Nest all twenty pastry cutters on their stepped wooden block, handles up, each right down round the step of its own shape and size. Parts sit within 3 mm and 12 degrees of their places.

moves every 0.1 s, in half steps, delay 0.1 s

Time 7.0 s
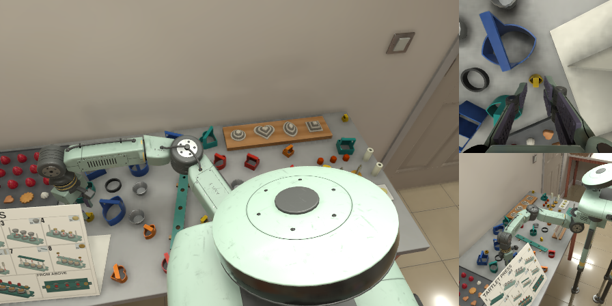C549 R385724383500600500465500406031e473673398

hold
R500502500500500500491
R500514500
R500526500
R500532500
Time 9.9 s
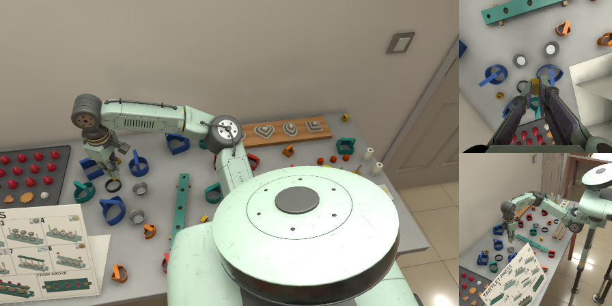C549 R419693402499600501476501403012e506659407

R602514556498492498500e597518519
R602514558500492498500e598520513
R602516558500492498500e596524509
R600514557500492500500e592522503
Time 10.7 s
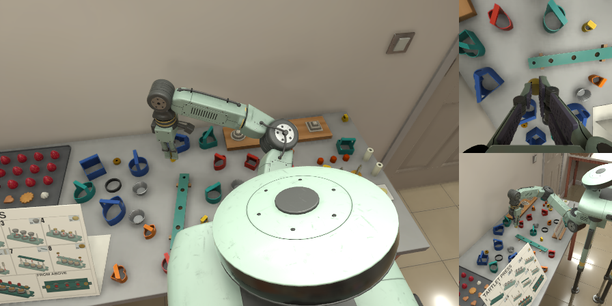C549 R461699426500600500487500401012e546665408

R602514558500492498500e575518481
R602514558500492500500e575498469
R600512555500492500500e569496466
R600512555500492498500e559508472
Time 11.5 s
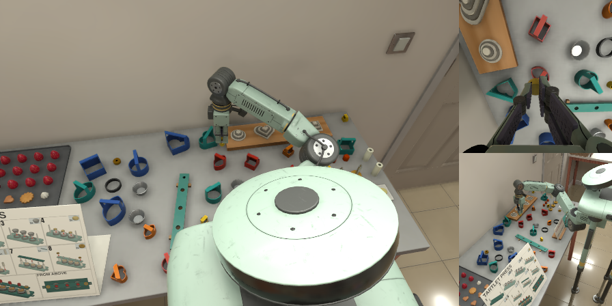C549 R504705450500600500498500400012e572668396

R600512557502492498500e531510481
R600514557502492498500e524516487
R598512555500492500500e520516489
R598514555500492500500e514516494
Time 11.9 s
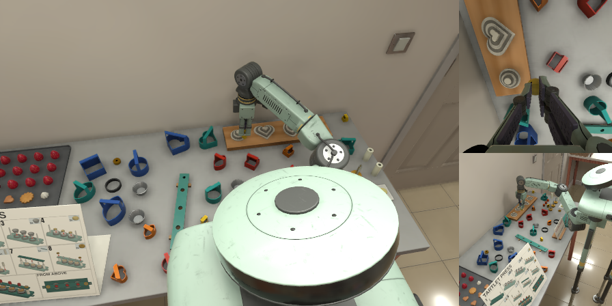C549 R525707462500600499504499400012e578670393

R600512555502492498500e510512496
R600512555502492498500e504510500
R600512555502492498500e496508508
R598514557502492500500e490510514
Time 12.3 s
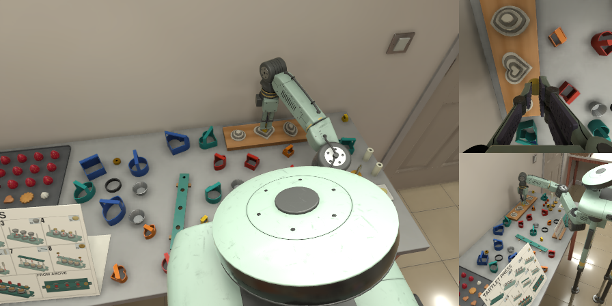C549 R546710474500600500510500401012e578673393

R594514555502494500500e481506519
R596514555500494498500
R580514547502494498500
R563518538502494498500
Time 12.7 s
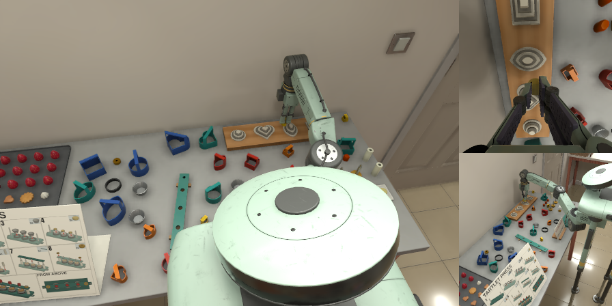C549 R565713485499600499515499401012e573675398

R541520525502496498500
R519520517
R506514508
hold
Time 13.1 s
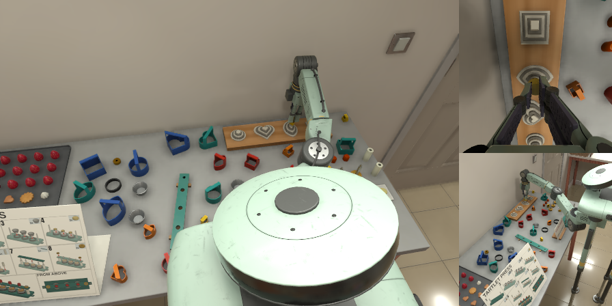C549 R571717489500600500517500401012e570677401

hold
hold
R500508500
R500518500
R500520500
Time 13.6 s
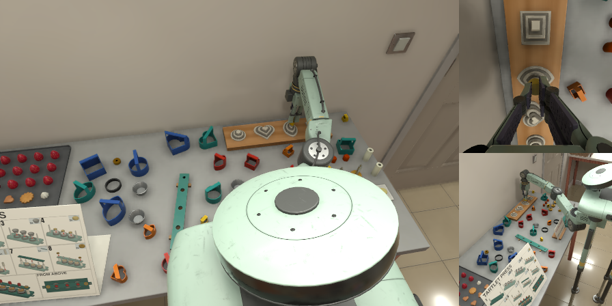C549 R572718489500600500517500401012e571678401

R498516500
R498510500
R500508500500498500500
hold
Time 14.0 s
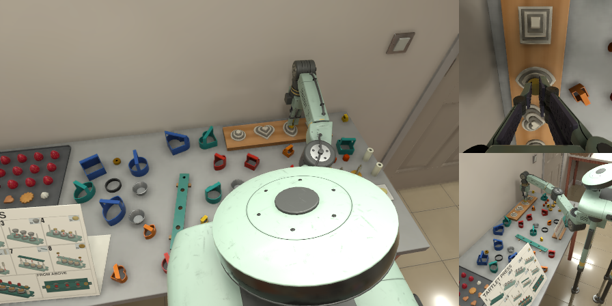C549 R571721489500600500517500401012e572679400

hold
hold
R500500500500500500510
hold
hold
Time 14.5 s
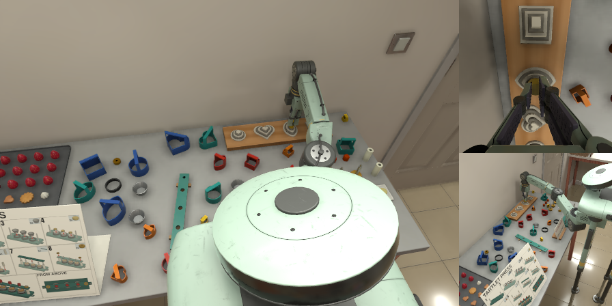C549 R571721489500600500518500402014e572679400

hold
hold
hold
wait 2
R500486500500500500508
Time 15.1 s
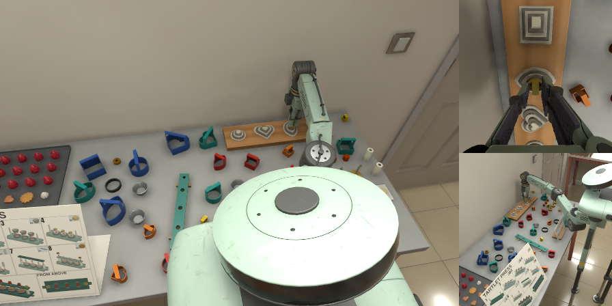C549 R571721489500600500518500402022e572679400

R502472496500502500500
R509464482500506500500
R519466465500510500500e537478465
R536478439500514500500e570486438
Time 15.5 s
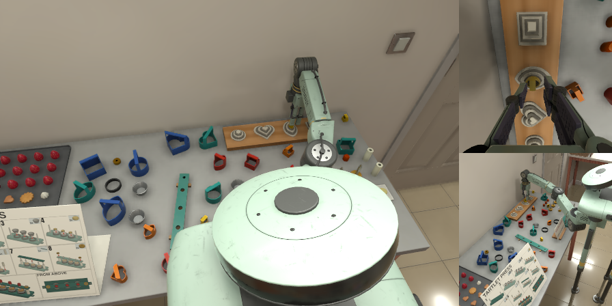C549 R573715485501600500514500401030e575676397

R545492417500520500500e587494423
R551502408500524502500e589504413
R551502408498524502500e575504413
R553502406498524502500e567504412
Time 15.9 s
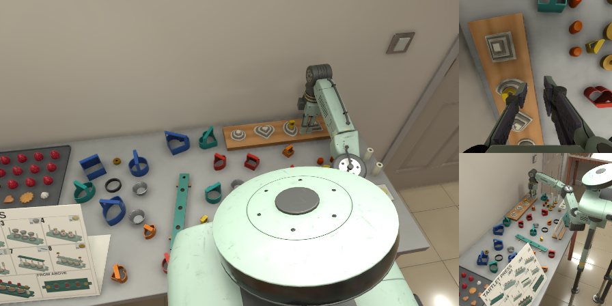C549 R583714468501600501498501400030e592675380

R551502406498524502500e557490406
R553504406498524502500e547478402
R551504408498524502500e539482403
R549506412498522500500e535498407
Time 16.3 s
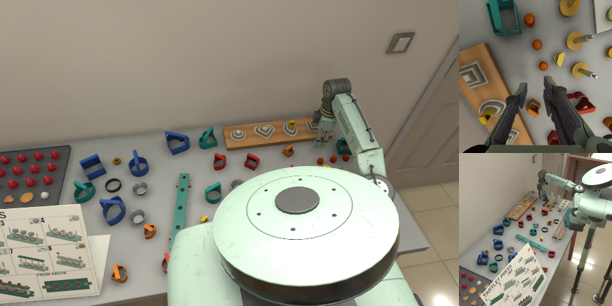C549 R594715448500600500481500402030e603673360

R543512421500520500500e529506421
R528532451500518502500e520514449
R513548476498514502500
R504542496498510500500
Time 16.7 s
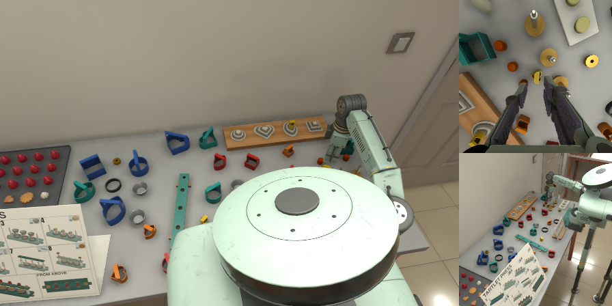C549 R601720437500600501469500405030e608675348

R502528500
R500514500500504500500
hold
hold
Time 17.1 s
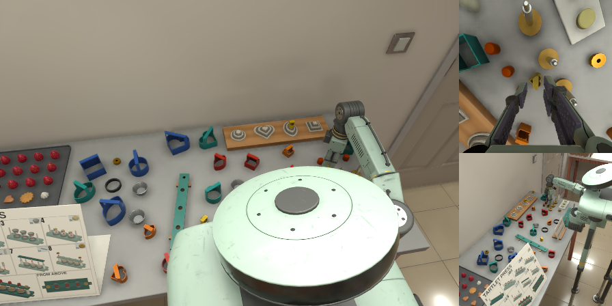C549 R601724437500600500465500406030e608677348

hold
R500512500500498500492
R500526500
R500532500
R500528500
